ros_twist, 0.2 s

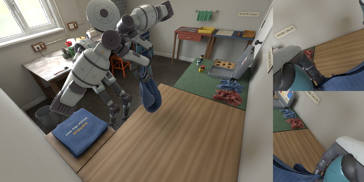R 661 -262 405, 1 0 -100, 85 52 1, 2, tips 22 48 151, 30 71 153, 6 71 153. L 560 -78 404, 0 -1 -100, -92 -39 0, 5, tips 21 -47 151, 30 -72 153, 6 -74 153. Base. Camera 1018 -727 797, -51 59 -63, 80 60 -8

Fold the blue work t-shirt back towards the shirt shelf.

right_twist: {linear: {x: 0.000, y: 0.000, z: 0.000}, angular: {x: 0.00, y: 0.00, z: 0.00}}
right_gripper: {position: 0.000}
right_thumb: {thumb_x: 0.000, thumb_y: 0.000, thumb_z: 0.000}
right_index: {index_x: 0.000, index_y: 0.000, index_z: 0.000}
right_middle: {middle_x: 0.000, middle_y: 0.000, middle_z: 0.000}
left_twist: {linear: {x: 0.000, y: 0.000, z: 0.000}, angular: {x: 0.00, y: 0.00, z: 0.00}}
left_gripper: {position: 0.000}
left_thumb: {thumb_x: 0.000, thumb_y: 0.000, thumb_z: 0.000}
left_index: {index_x: 0.000, index_y: 0.000, index_z: 0.000}
left_middle: {middle_x: 0.000, middle_y: 0.000, middle_z: 0.000}
cmd_vel: {linear: {x: -0.108, y: 0.007}, angular: {z: 0.00}}
